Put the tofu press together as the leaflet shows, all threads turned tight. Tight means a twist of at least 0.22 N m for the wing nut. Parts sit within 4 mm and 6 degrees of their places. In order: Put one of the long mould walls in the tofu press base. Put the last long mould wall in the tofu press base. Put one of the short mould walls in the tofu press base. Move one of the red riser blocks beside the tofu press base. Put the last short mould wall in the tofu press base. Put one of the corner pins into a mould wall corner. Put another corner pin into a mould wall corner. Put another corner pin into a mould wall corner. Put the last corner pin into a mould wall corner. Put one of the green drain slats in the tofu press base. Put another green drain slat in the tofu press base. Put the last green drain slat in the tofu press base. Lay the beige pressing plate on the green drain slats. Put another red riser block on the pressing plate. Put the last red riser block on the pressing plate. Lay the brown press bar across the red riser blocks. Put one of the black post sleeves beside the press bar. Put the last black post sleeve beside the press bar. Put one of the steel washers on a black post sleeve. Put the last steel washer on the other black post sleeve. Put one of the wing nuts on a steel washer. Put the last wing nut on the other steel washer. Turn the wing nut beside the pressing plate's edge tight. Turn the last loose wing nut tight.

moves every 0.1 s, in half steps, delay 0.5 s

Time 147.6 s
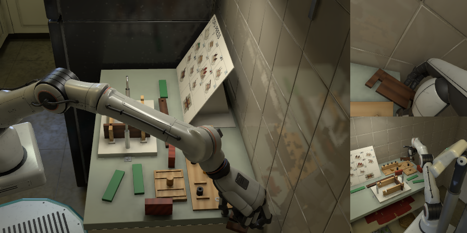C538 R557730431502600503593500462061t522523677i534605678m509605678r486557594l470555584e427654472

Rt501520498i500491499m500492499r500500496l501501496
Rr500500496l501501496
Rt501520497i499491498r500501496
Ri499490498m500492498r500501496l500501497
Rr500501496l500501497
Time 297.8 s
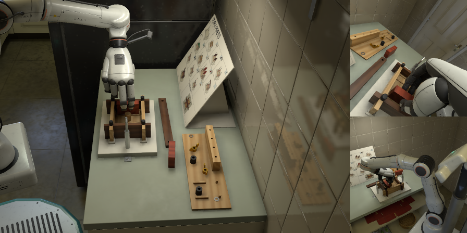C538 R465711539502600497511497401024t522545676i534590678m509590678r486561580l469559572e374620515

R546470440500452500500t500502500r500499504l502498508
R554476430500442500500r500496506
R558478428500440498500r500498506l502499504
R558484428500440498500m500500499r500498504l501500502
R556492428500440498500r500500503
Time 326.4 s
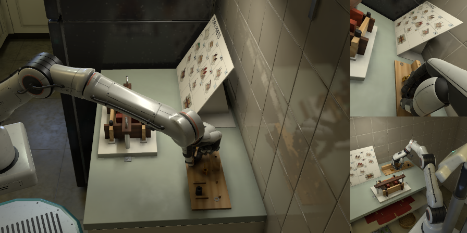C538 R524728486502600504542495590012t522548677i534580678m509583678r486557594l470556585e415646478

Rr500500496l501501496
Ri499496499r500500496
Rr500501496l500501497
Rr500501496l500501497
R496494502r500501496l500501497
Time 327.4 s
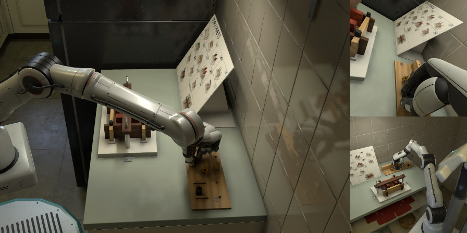C538 R524728486502600504542495590009t522550676i533580678m509582677r486558583l470558576e415646478

R438456574t500509497i499495498r500502499
R438456574
R438456574i499496499
R438456576
R438456576
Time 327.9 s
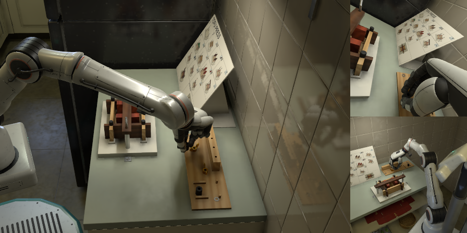C538 R516719496503600504543495590009t522550676i533580678m509582677r486560580l469559573e408637483

R438456574
R438456572502500502500
R438456574
R440458572
R440458572
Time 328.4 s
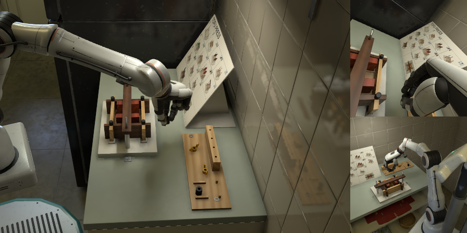C538 R499707516502600504543496590009t522550676i533580678m509582677r486561580l469559572e389624492

R440456572
R438456574502500502500
R438458574
R442468570502498502500
R446482564
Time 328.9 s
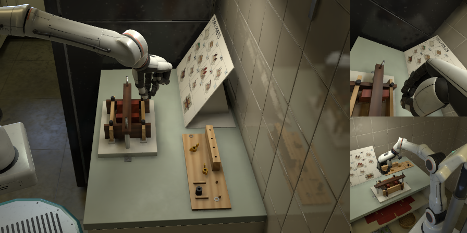C538 R482696536502600504543495590009t522550676i533580678m509582677r486561580l469559572e371617497

R464508540502500502500
R484526516
R498522502
R500508500
hold
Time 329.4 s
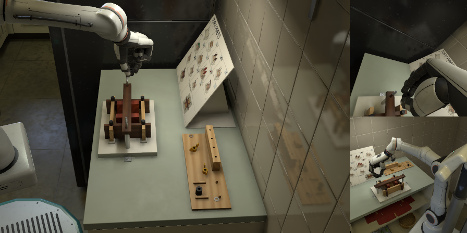C538 R466686556501600504543495590009t522550676i533580678m509582677r486561580l469559572e356615498

hold
hold
hold
R500500496
hold
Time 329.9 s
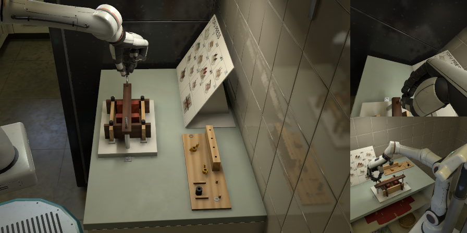C538 R463690560500600505543495590009t522550676i533580678m509582677r486561580l469559572e354614498

hold
R500498498
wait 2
R498504500502500498500
R498506500
R498506500502500498500
R500506500
R500506498
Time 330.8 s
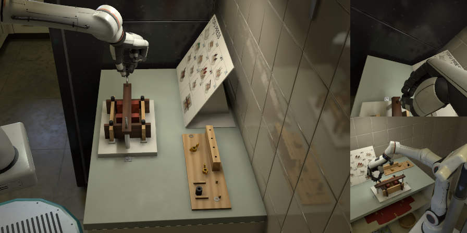C538 R463690560501600505543495590009t522550676i533580678m509582677r486561580l469559572e354614498

R500506498
R498506498
R498506500
hold
hold
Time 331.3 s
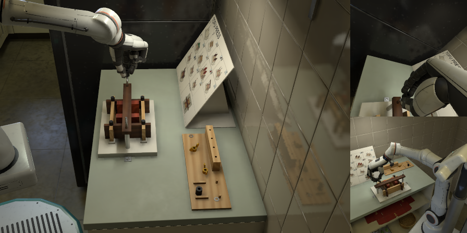C538 R463692560502600507543493590009t522550676i533580678m509582677r486561580l469559572e353614498

hold
R500506498
R500512498t500508498m499495498
R498516498
R498514498
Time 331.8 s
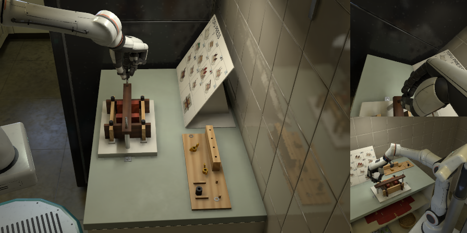C538 R463693560502600507543493590009t522550676i533579678m509582677r486561580l469559572e353614498

R498510500
R500506500
R500506498
R498506498
hold
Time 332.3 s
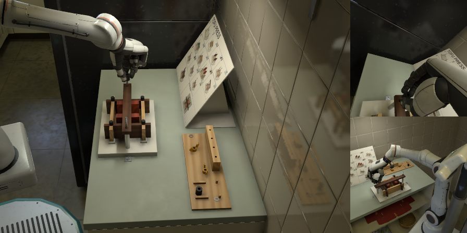C538 R463696560502600507543493590009t522550676i533579678m508582677r486561580l469559572e354614498

hold
hold
hold
R500506498
R500514498
